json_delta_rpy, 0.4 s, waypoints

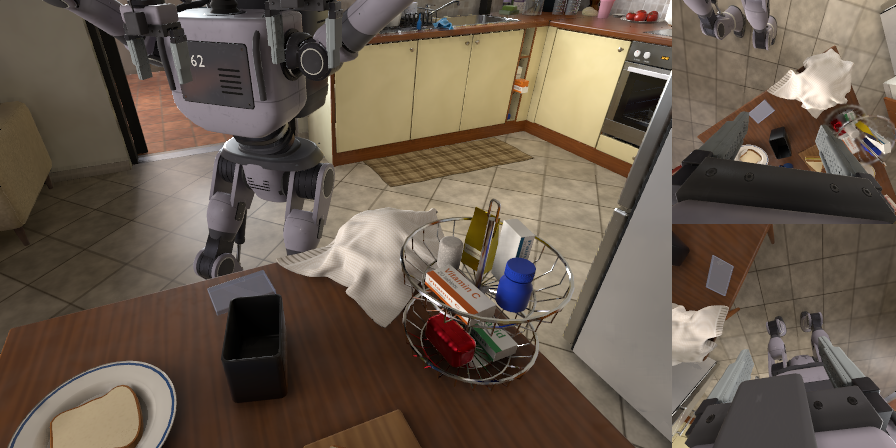R 338 45 377, 0 0 -100, 0 -100 0, 94. L 317 353 423, 1 0 -100, -3 100 0, 94. Camera 967 703 568, -76 -35 -55, -41 91 -2

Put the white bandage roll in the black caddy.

{"right": {"position": {"x": -0.1, "y": 0.1, "z": 0.0}}, "left": {"position": {"x": 7.4, "y": 81.2, "z": 0.6}, "rotation": {"roll": -3.8, "pitch": -5.2, "yaw": 22.3}}}
